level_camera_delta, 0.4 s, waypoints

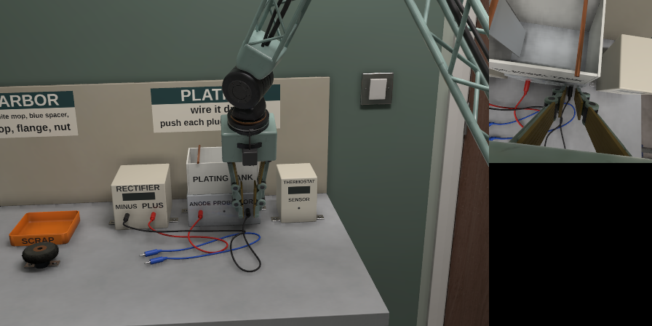R -2 523 1230, -2 95 32, 100 0 5, 24. Base. Camera 584, -1 32 95, 100 2 0

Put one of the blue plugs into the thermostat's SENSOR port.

R490462481499493500500
